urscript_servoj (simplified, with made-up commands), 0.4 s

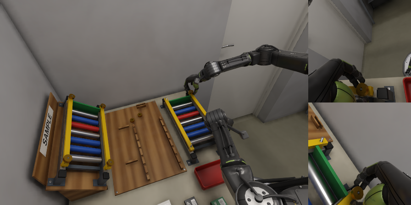R joints 63 52 -71 92 39 -75 72, 576 -335 95, 0 0 -100, 87 -50 0, 28, tips 14 24 124, 24 69 126, 5 67 125, -10 43 56, -22 41 51. L joints 77 18 -91 91 104 -59 -51, 385 -61 93, 1 1 -100, 43 90 1, 26, tips 15 -26 124, 23 -68 126, 5 -66 125, -10 -43 55, -22 -42 50. Torso joints 463. Base. Camera 504 470 782, 26 -67 -70, -95 -31 -6
right: servoj([1.1082, 0.9084, -1.2361, 1.6075, 0.6748, -1.3153, 1.2641])
right: rq_move(179)
right: set_thumb([0.014, 0.024, 0.124])
right: set_index([0.024, 0.069, 0.126])
right: set_middle([0.005, 0.067, 0.125])
right: set_ring([-0.010, 0.043, 0.056])
right: set_little([-0.022, 0.041, 0.051])
left: servoj([1.3362, 0.3198, -1.5929, 1.5940, 1.8189, -1.0329, -0.8832])
left: rq_move(186)
left: set_thumb([0.015, -0.026, 0.124])
left: set_index([0.023, -0.068, 0.126])
left: set_middle([0.005, -0.066, 0.125])
left: set_ring([-0.010, -0.043, 0.055])
left: set_little([-0.022, -0.042, 0.050])
set_torso([0.463])
set_base([0.000, 0.000, 0.0000])

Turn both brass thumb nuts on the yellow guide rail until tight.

right: servoj([1.1385, 1.0375, -1.2803, 1.5247, 1.1319, -0.8603, 0.3801])
right: rq_move(180)
right: set_thumb([0.015, 0.025, 0.124])
right: set_middle([0.006, 0.068, 0.125])
right: set_ring([-0.010, 0.041, 0.062])
right: set_little([-0.022, 0.039, 0.056])
left: servoj([1.3377, 0.4269, -1.6473, 1.8678, 1.2723, -0.8241, 0.0665])
left: rq_move(183)
left: set_middle([0.006, -0.068, 0.125])
left: set_ring([-0.010, -0.041, 0.062])
left: set_little([-0.021, -0.040, 0.055])
set_base([0.000, 0.000, -0.0002])
